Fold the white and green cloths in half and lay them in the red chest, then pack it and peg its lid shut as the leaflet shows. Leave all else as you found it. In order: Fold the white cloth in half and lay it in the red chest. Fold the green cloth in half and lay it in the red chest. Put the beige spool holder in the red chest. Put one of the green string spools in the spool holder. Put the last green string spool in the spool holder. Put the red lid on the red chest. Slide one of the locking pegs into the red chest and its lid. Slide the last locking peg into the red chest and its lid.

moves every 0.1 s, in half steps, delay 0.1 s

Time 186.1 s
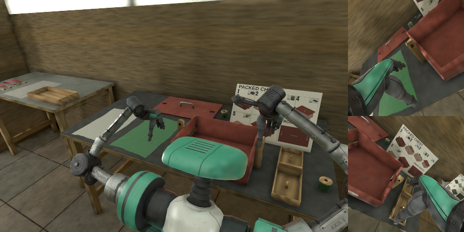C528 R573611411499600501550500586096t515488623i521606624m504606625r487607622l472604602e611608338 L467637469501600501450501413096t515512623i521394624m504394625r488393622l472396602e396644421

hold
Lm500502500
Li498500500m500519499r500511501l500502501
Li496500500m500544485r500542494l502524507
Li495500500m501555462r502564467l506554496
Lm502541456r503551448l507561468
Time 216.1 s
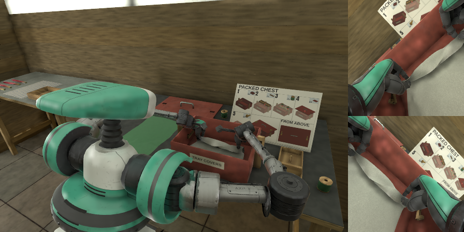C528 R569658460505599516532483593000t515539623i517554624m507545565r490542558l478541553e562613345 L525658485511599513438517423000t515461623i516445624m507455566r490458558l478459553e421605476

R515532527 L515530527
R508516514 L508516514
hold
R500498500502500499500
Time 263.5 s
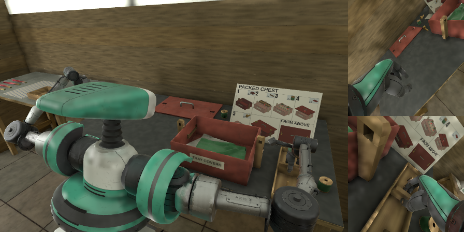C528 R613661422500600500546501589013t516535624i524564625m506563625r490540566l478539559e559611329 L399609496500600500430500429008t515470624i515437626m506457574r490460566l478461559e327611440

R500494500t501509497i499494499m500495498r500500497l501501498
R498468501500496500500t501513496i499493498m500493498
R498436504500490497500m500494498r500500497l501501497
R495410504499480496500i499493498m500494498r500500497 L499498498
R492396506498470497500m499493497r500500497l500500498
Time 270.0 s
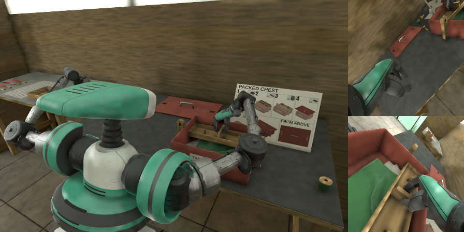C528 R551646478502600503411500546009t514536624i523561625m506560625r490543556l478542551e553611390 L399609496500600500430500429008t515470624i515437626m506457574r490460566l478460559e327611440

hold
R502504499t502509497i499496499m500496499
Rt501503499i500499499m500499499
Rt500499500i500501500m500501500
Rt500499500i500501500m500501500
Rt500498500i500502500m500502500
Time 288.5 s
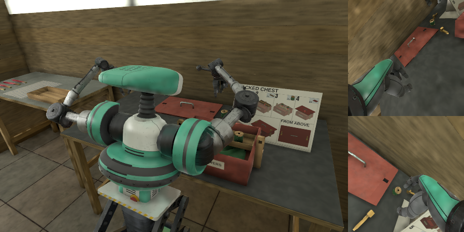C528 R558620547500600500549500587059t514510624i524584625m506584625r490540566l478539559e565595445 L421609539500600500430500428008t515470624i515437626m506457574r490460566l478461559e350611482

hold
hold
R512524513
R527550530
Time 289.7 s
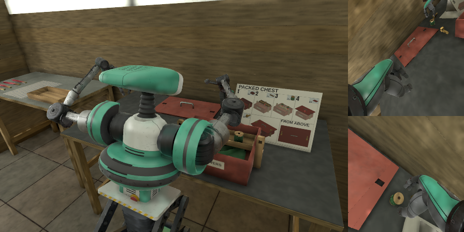C528 R572647562500600499549501587059t514510624i524584625m506584625r490540566l478539559e555607456 L421609539500600500430500428008t515470624i515437626m506457574r490460566l478460559e350611482

hold
R500500500
hold
hold
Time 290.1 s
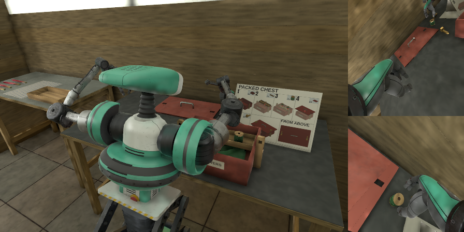C528 R573648563500600500549500587059t514510624i524584625m506584625r490540566l478539559e554607457 L421609539500600500430500428008t515470624i515437626m506457574r490460566l478461559e350611482

R503520500
R506542501
R506552501
R503550500t501504500i500497500m500497500
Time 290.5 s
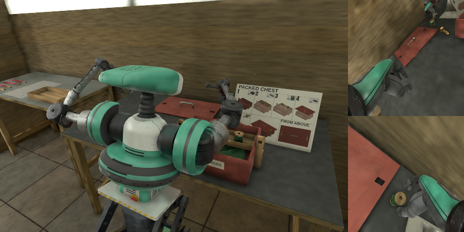C528 R573653563500600500549500587059t514510624i524584625m506584625r490540566l478539559e554609457 L421609539500600500430500428008t515470624i515437626m506457574r490460566l478460559e350611482

R502544499t501506500i500495500m500495500e502514499
R500538500i500495500m500495500
R500520500t500505500i500495500m500495500
Rt500504500i500495500m500495500
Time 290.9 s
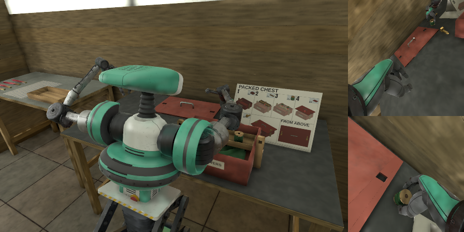C528 R574662563500600500549500587049t515515624i524579625m506579625r490540566l478539559e554613457 L421609539500600500430500428008t515470624i515437626m506457574r490460566l478461559e350611482

Rt500504500i500495500m500495500
Rt500504500i500496500m500495500
Rt500504500i500496500m500495500
Rt500504500i500496500m500495500
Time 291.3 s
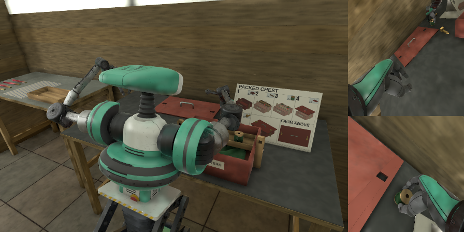C528 R574663563500600500549500587039t515519624i524573625m506574625r490540566l478539559e554614457 L421609539500600500430500428008t515470624i515437626m506457574r490460566l478461559e350611482

Rt500499500i500496500m500501500
Rt500501500i500501500m500499499
Rt500509499i499498500m500496499r500500499l501500499
R500500500t501517497i499495499m500492498r500500497l501500497
Rt501514497i499494499
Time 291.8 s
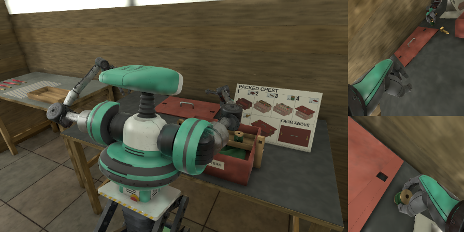C528 R574663563500600500549500587038t515519625i524572625m506573625r490540566l479539559e554614457 L421609539500600500430500428008t515470624i515437626m506457574r490460566l478460559e350611482

Rt501514497i500493499m500491498r500500497
R499496498i499492498r500500497l500500498
R493472488500502500500t500515497l500500498
R487444475500506500500m499491497r500500497l500500498
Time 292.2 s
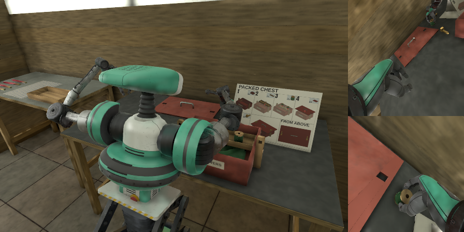C528 R574662563500600500549500587036t516521624i524571625m507572626r490540562l479540556e554613457 L421609539500600500430500428008t515470624i515437626m506457574r490460566l478461559e350611482

R477428455500510500500t501517496m499491497r500500497l500501498
R464428437500516500500t501519496i499492499m499490497l500501498
R457432425500518500500r500501498l500501498e552462446
R455438419500520500500i499491498l500501498e543462451
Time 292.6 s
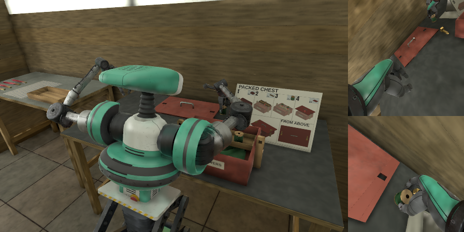C528 R568650554500600501555499583035t515521624i523571625m506572625r490540558l479540553e564608449 L421609539500600500430500428008t515470624i515437626m506457574r490460566l478460559e350611482

R454446417497520500500r499501499e532468456
R451448417498520501500e526472461
R450452415498520501500m500490497r500501499e521474465
R450454412496518501500e516476471
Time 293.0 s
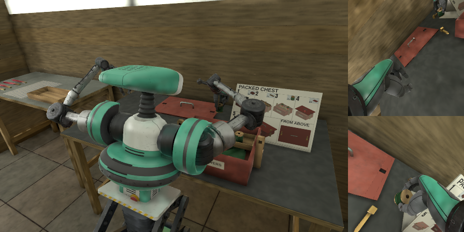C528 R558638537501600501567498574035t515521624i523570625m506572625r490541557l478541552e572601439 L421609539500600500430500428008t515470624i515437626m506457574r490460566l478460559e350611482

R450456412496518501500e513476473
R450460412498520501500r499501499e509480478
R447462412498520501500e506476481
R448468409497520500500e503466480
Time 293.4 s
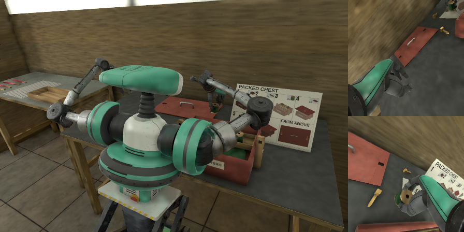C528 R548629519501600501577499564035t515521624i523570625m506572625r490542556l478541551e575596432 L421609539500600500430500428008t515470624i515437626m506457574r490460566l478460559e350611482

R447478408497520500500e499448476
R447490408497518500500e493436470
R451514417497518502500e489444478
R461540434497518502500e489458486
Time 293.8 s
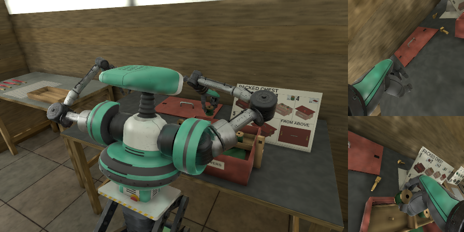C528 R536624500501600502585498553035t515521624i523570625m506572625r489542556l478541551e575586427 L421609539500600500430500428008t515470624i515437626m506457574r490460566l478461559e350611482

R478542459498514501500e488468494
R489540478497510500500e490478500
R494524492e492488503
R498510497498502501500
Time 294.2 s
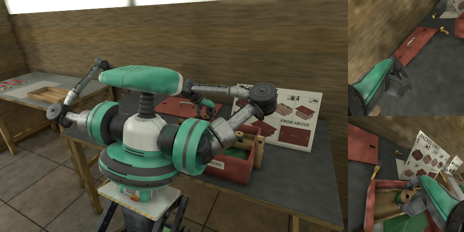C528 R531633490501600501590499544035t515521624i523570625m506572625r489542556l478541551e573580425 L421609539500600500430500428008t515470624i515437626m506457574r490460566l478460559e350611482

hold
hold
hold
hold
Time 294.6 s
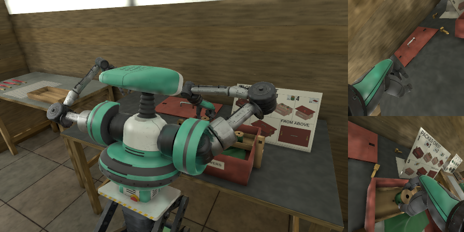C528 R530634490500600500590500543035t515521624i523570625m506572625r489542556l478541551e573579425 L421609539500600500430500428008t515470624i515437626m506457574r490460566l478460559e350611482

R500508503496500501500
R500516503494500502500
R500522503
R500524500
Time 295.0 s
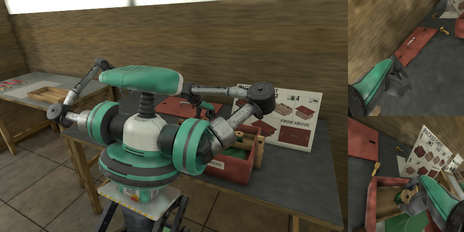C528 R530636490499600497590502543035t515521624i523570625m506572625r489542556l478541551e573580426 L421609539500600500430500428008t515470624i515437626m506457574r490460566l478461559e350611482

R500530500
R500534500
R500536500t500519495
R499532498
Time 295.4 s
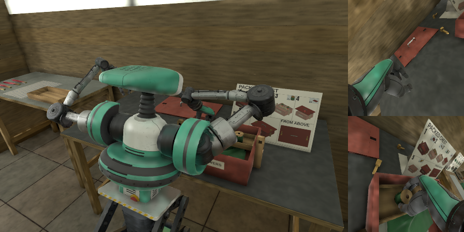C528 R530643490499600497590502543035t515521624i523570625m506572625r489542556l478541551e573583427 L421609539500600500430500428008t515470624i515437626m506457574r490460566l478460559e350611482

R499518498
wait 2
R500502500t500510498i500496499m500495498
Rt500499500i500499500m500499500
Ri500501500m500501500
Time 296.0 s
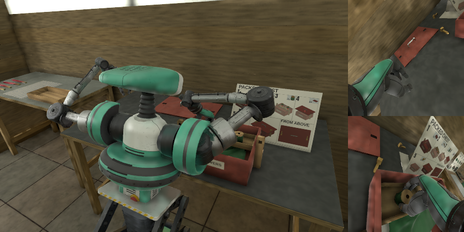C528 R530647490500600498590501543035t514520624i523570625m506572625r489542556l478541551e574585429 L421609539500600500430500428008t515470624i515437626m506457574r490460566l478460559e350611482

Rt500499500i500502500m500502500
Rt500499500i500503500m500502500
Rt500498500i500503500m500503500
Rt500493500i500507500m500507500r500500503l500499502
Rt500495500i500507500r500499504l501497503
Rr500498507l501498505
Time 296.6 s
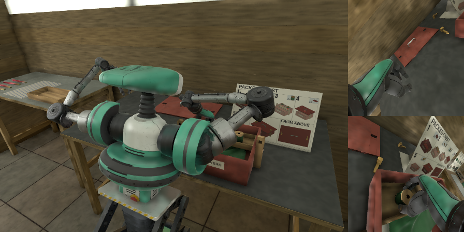C528 R530647490499600497590502543045t514516624i524575625m506576625r489542557l478541552e574585429 L421609539500600500430500428008t515470624i515437626m506457574r490460566l478460559e350611482

Rt501500500
R500486500r500500504e500486493
R500464500r500500502l500500502
R500438500r500500502
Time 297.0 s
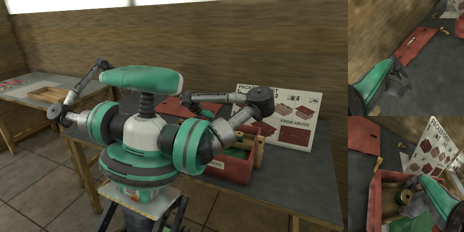C528 R530646490499600497590502543052t515513624i524580625m506581625r490541563l479539557e573584428 L421609539500600500430500428008t515470624i515437626m506457574r490460566l478460559e350611482

R500418500l500500502e494468482
R500412500r500500502e485450476
R500418500l501500501e483450477
R500436500e488468484
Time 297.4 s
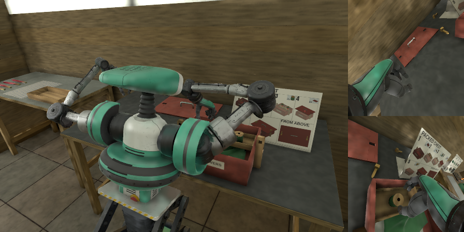C528 R530630490499600498590502543052t515513624i524580625m506581625r490541565l478539559e572576424 L421609539500600500430500428008t515470624i515437626m506457574r490460566l478460559e350611482

R500456500
R500474500
R501484502
R500494500
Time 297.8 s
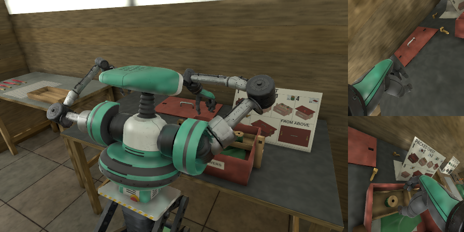C528 R530620490499600497590502543052t515513624i524580625m506581625r490541566l479539559e570572422 L421609539500600500430500428008t515470624i515437626m506457574r490460566l478461559e350611482

R499498498
hold
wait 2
Lt500501500i500498500m500500501
Lt499510502i500488502m499499512r500501505l501501501
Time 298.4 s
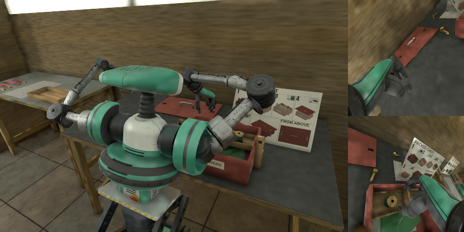C528 R530619490499600497590502543052t515513624i524580625m506581625r490541566l479539559e570572422 L421609539500600500430500428008t515470624i515437626m506457574r490460566l478460559e350611482

Lt499525503i499473502m499490532r499498525l502503513
Lt500535500i502465499m498462547r497473549l499491538
Lt501532496i506471496m499441537r497442549l493459547
Lm499448518r498442529l491438530
